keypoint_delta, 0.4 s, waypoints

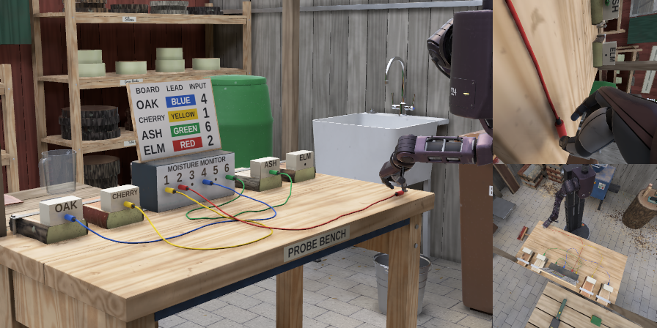R 444 450 1986, 47 74 48, -72 0 69, 16, tips 13 19 104, 13 59 105, 5 37 62, -9 34 56, -18 33 49. Base. Camera 478, 0 19 98, 100 0 0

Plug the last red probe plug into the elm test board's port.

R502517503497501502503501496t500499500i500500500m500500499r500501500l500500500 B500500500
